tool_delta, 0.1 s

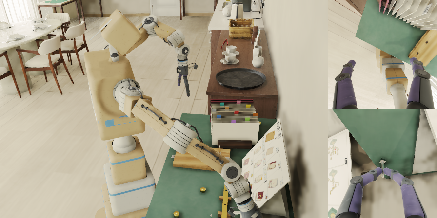R 306 966 729, 40 87 -29, 58 0 81, 1, tips 0 -8 146, 0 10 146. L 69 742 1571, 0 100 0, 30 0 -95, 126, tips 0 75 146, 0 -74 147. Base. Camera 1007, -3 48 88, 100 6 0

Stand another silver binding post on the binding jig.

R498500492500500500499t500507497i500491496 L500500500500500500500 B500500500
